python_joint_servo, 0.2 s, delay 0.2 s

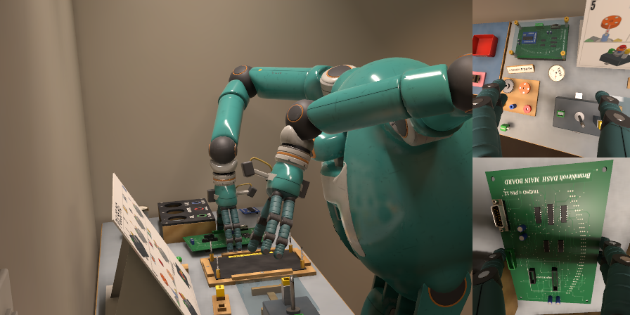R joints 84 72 -99 123 -105 65 157, 355 -261 24, 1 -7 -100, -10 99 -7, 126, tips 0 -75 146, 12 74 146, -12 74 146. L joints 0 107 7 133 -109 70 -37, 382 422 202, 43 23 -87, 6 -97 -23, 126, tips 0 75 145, 12 -74 147, -12 -74 147. Torso joints 480. Base. Camera 605 1688 600, -14 -97 -18, -99 16 -7
right.servo_j([1.472, 1.256, -1.723, 2.151, -1.835, 1.141, 2.740])
right.gripper.move(0.126)
right.move_thumb(0.000, -0.075, 0.146)
right.move_index(0.012, 0.074, 0.146)
right.move_middle(-0.012, 0.074, 0.146)
left.servo_j([0.002, 1.868, 0.124, 2.323, -1.894, 1.227, -0.645])
left.gripper.move(0.126)
left.move_thumb(0.000, 0.075, 0.145)
left.move_index(0.012, -0.074, 0.147)
left.move_middle(-0.012, -0.074, 0.147)
torso.move(0.480)
base.move(0.000, 0.000, 0.000)

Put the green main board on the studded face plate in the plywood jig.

right.servo_j([1.674, 1.220, -1.981, 2.145, -1.798, 0.992, 2.774])
right.gripper.move(0.116)
right.move_thumb(0.000, -0.064, 0.149)
right.move_index(0.012, 0.066, 0.149)
right.move_middle(-0.012, 0.066, 0.149)
left.servo_j([-0.019, 1.890, 0.134, 2.321, -1.888, 1.206, -0.636])
